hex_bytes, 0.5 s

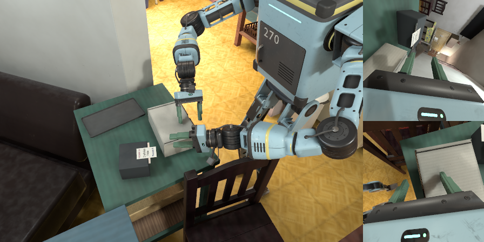R 36 770 744, 8 81 -58, -92 -16 -35, 80. L -26 718 583, -97 23 11, -24 -97 -7, 42. Base. Camera 856, 0 72 69, 100 0 0

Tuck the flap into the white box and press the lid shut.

82487F74C8297ED81083289A7F09738649838879D8800800800
